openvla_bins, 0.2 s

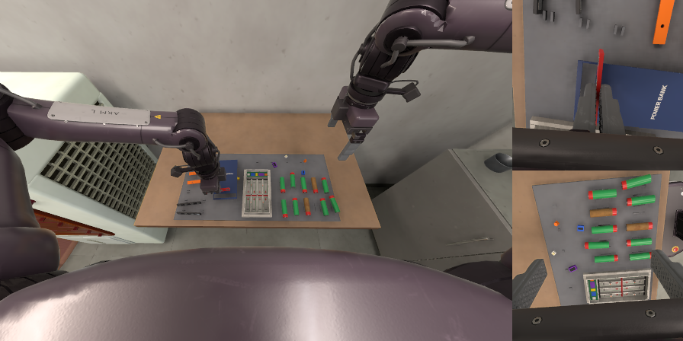R 223 -87 467, 0 53 85, 0 85 -53, 110. L -138 65 611, 2 53 85, -9 -85 53, 4. Base. Head 0 58. Camera 619, 0 -53 -85

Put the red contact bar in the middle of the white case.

128 128 128 128 128 128 255 164 128 127 128 134 132 0 128 128 128 128 128
